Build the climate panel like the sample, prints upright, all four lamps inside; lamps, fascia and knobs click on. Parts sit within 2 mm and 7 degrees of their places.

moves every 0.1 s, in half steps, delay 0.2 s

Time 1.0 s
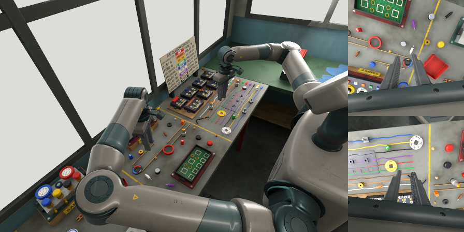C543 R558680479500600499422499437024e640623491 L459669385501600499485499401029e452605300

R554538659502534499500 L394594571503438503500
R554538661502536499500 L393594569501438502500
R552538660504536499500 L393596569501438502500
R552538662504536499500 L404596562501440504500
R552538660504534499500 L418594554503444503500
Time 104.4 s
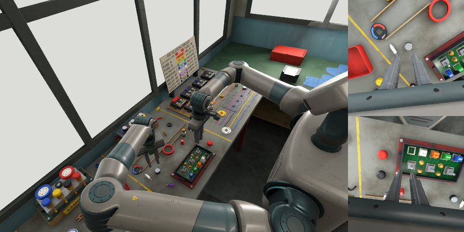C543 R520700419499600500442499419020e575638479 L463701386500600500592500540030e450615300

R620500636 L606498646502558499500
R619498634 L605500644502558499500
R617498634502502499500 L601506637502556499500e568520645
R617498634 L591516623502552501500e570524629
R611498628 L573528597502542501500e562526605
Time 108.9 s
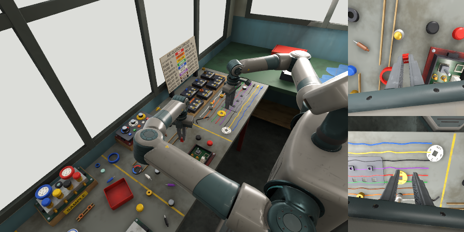C543 R571701482500600500428499431032e655635488 L496713432500600501594500467014e470627352

R535498590502576499500e523494493 L535426471500578500500
R536498592502578499500e519492494 L546438459498580501500
R536498592502578499500 L556456450500578500500
R536496592502578499500 L565472443500580500500
R536496592500578500500 L568486440498578499500
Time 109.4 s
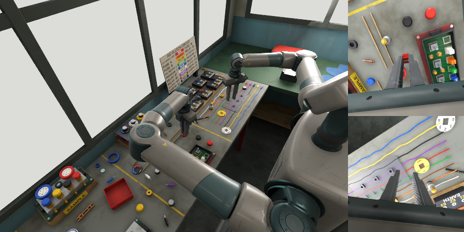C543 R578700500500600500403500477032e662634486 L502698427499600501565501424014e469619349

R536498592502578501500 L570494440498580499500
R536504592502578501500 L570498440498578499500
R534512586502574499500 L570504442500580500500e500500500
R530522574502568499500 L570512440500578500500
R523530558502554499500 L565526443500580500500
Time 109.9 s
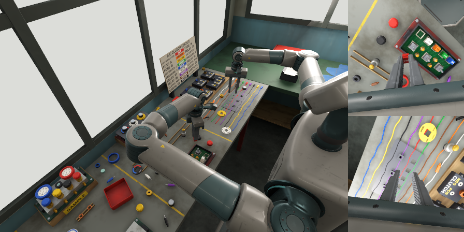C543 R585701519500600500405500531032e664633485 L515696416500600500515500401014e467617346

R516536539502538499500 L558542449498578499500
R509530522 L544554460498576499500
R504520507 L529562472498570499500
L516560485500556500500
L508556491500538500500
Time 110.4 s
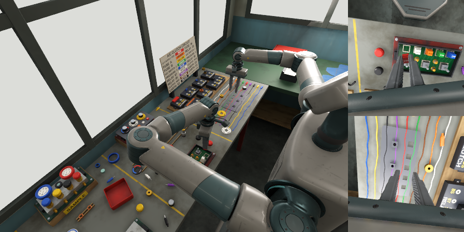C543 R589707529500600500419500559032e662635486 L527703406500600500461500408014e467620347

L503540495502522499500
R501496498500502500500 L501524498
hold
hold
hold
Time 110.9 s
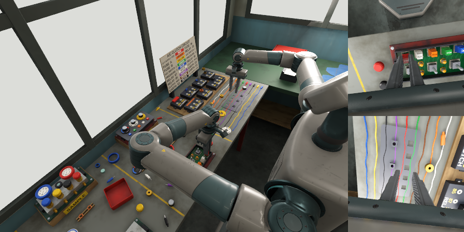C543 R589708529500600500419500559032e662635486 L528712405500600500441500419014e467627348

R494498493 L499504498501500502500
R491504492 L499510498
R489526491501498502500 L499514498
R491550492 L501514498
R496562493501500502500 L501512498
R496560495501500502500 L501510498
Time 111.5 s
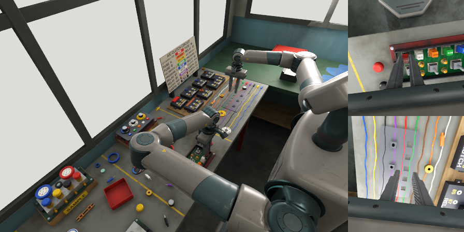C543 R588709529500600500420500559032e662635486 L528714405500600500441500419014e468628349

R499546496 L499508498
R499532496501500502500 L499508496
R501518498
R501508498
R499502498
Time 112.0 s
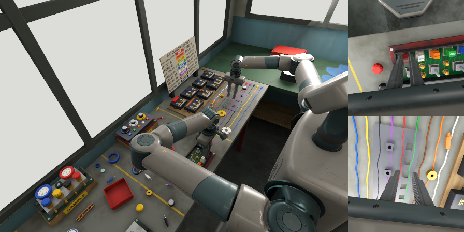C543 R587720528499600500419499559032e661638486 L528716406500600500441500419014e468630349

hold
hold
hold
R501502498503500495500
R504508499503500491500
R501508498503500491500
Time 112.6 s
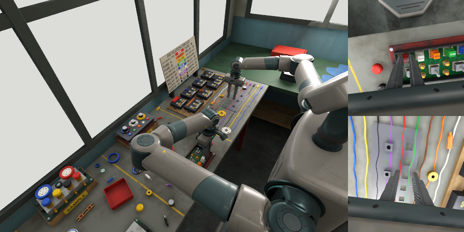C543 R587722528498600500419499559032e661639486 L528716406500600500441500419014e468630349

hold
hold
hold
R501496498
hold
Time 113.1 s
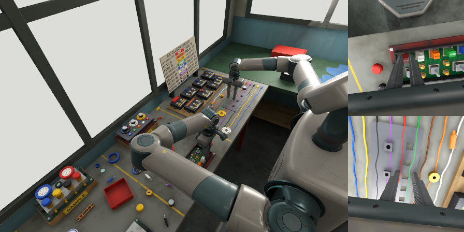C543 R587723529503600501419501559032e659639487 L528716406500600500441500419014e468630349

R499496498500500500468 L501502498498500501518
hold
hold
R501498498
R501484498 L499486496
R501462496 L497464497
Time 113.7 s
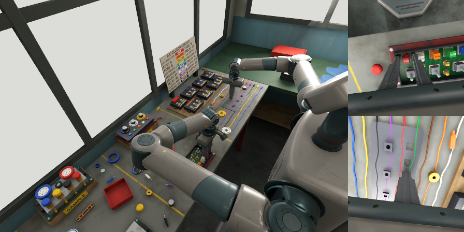C543 R587723529503600501419502559000e659640487 L528717406500600499441499419032e468630349

R498426492e502476501 L484438494502494499500e491454484
R494392485 L462416491502484499500
R480380462 L426416484502474499500
R457388425 L389432479500468500500
R436418390 L363458474500466500500
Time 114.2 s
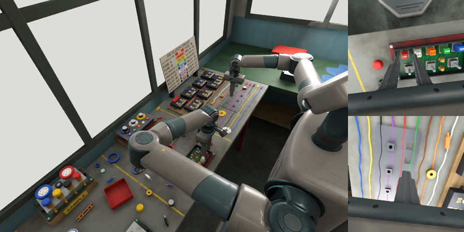C543 R587715528503600501419501559000e660637487 L526710405500600500443500418032e467625347

R418452366 L348480472500466500500
R413478355498500501500 L343492471500464500500
R409494348e434502517 L341496472500464500500
R410498345e424500518 L343498471500464500500
R410498345 L343498471501464502500
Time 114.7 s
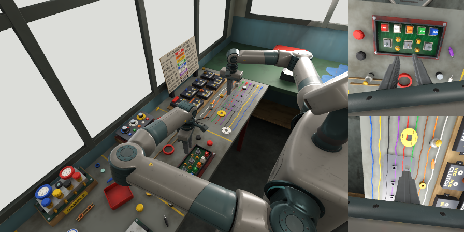C543 R574699508503600502419501559000e656634488 L500701401500600500463500407032e457620328

R410498345 L343498471501464502500
R410498345499500502500 L341498472501464502500
R408500346 L341498472501464502500e489504455
R408500346 L341500472501464502500
R408498346 L350508474501466502500
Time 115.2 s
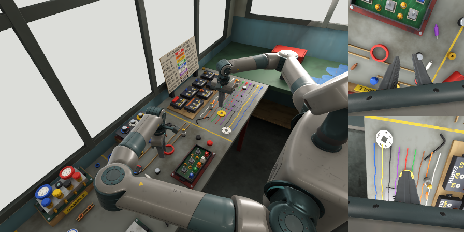C543 R556699478502600502419501559000e638634491 L468701396500600500488500401032e452621313

R410498345e347510489 L363520476501470502500
R410498345e339506479 L394532479501476502500
R411498347497500503500e338502467 L429542486501482502500
R411498347 L462538491
R411498347 L484524496
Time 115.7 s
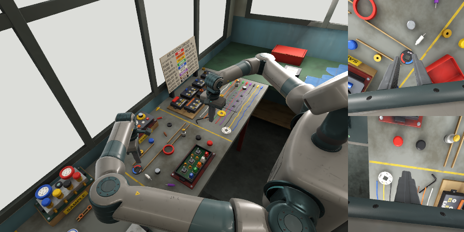C543 R538699448502600502420500559000e609636491 L439703391501600500511500401032e451624307

R411498347
R411500347
R416508356
R424522370
R443534398499500502500
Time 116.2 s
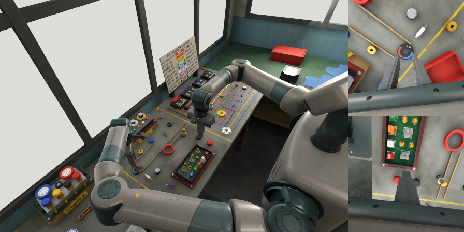C543 R519699417501600501420500559000e575637479 L434708390500600500515500401032e451627307

R461544432
R480540462
R493528483
hold
R502502499
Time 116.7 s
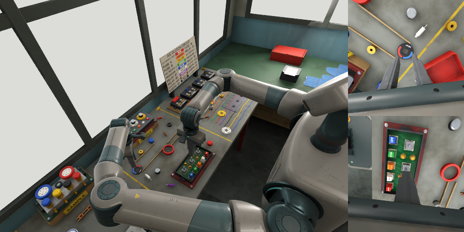C543 R507706397501600500420500559000e557642466 L434708390500600500515500401032e451627307

hold
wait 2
R502498501
R505498503 L504498501
L505498503
hold
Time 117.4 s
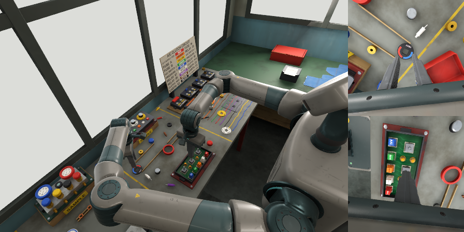C543 R507707397500600500420500559000e557643465 L434708390500600500515500401032e451627307

R502498501
hold
hold
R510480512500502500532
R522462525500506500500
R544454558500516500500
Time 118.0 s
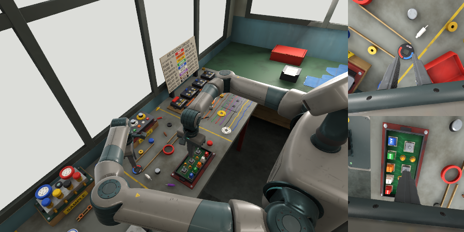C543 R507707397500600500420500559000e557643466 L434708391500600500515500401032e451627308

R567462586500528500500e589470567
R586476614500540500500e623482582
R597488630500548500500e647490586
R604494638500550500500e661500579
R605498642500552500500e674498572
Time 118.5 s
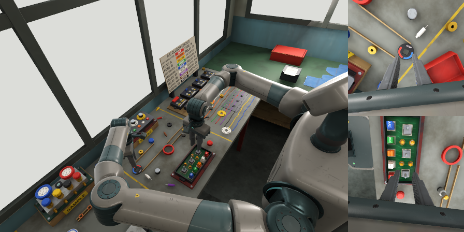C543 R516701409500600500428500569032e569638475 L434708391500600500515500401032e451627308

R607498641499550498500
R606498640499552498500 L501498498
R606498640501552498500
R604498640502552499500
R604498640502550499500
